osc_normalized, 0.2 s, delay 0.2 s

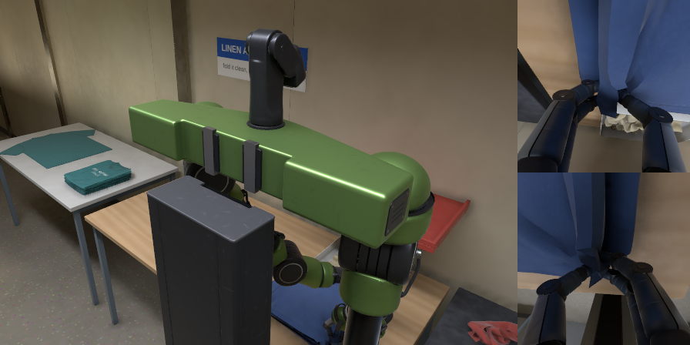R 376 -30 71, -1 15 -99, 1 -99 -15, 0, tips 0 -16 143, 12 0 145, -12 -3 145. L 602 -33 75, 36 -7 -93, 2 100 -6, 5, tips 0 20 144, 12 -2 145, -12 -2 145. Base. Camera -475 -432 1107, 68 60 -43, 67 -75 1

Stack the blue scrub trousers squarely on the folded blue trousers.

[0.000, 0.000, 0.000, 0.000, 0.000, 0.000, 1.00, 0.000, 0.000, 0.000, 0.000, 0.000, 0.000, 0.000, 0.000, 0.000, 0.000, 0.000, 0.000, 0.000, 0.000, 0.000, 1.00, 0.000, 0.000, 0.000, 0.000, 0.000, 0.000, 0.000, 0.000, 0.000, 0.000, 0.000, 0.000]
